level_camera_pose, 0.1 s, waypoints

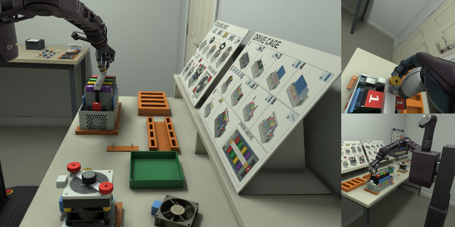R -260 279 1164, 0 100 -1, 26 1 97, 18, tips 13 23 104, 21 52 106, 6 55 105, -9 36 47, -18 35 43. Base. Camera 458, 2 37 93, 100 -6 0
R435570541500600499526501597018t500500500i500500500m500500500r500500500l500500500 B500500500

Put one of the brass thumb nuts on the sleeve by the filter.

R435570541500600500581500558004t504519494i498489496m499492497r500499500l501499500
